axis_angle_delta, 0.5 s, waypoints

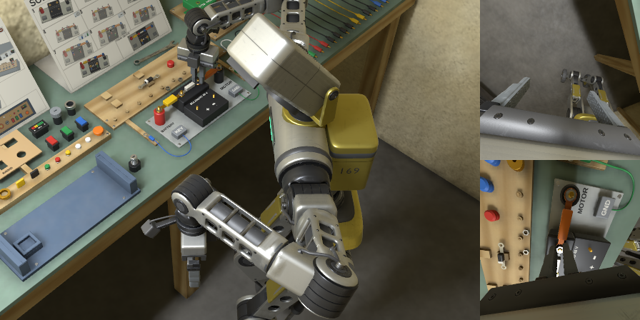R 281 -418 935, 1 0 -100, -93 38 0, 12. L 293 312 1115, 0 0 -100, 0 -100 0, 110. Base. Camera 277 1031 2279, -6 -64 -76, -100 5 4

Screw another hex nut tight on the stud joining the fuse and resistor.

right position: 0.0 0.0 0.6; gripper: 2.7
left position: 0.0 0.0 0.0
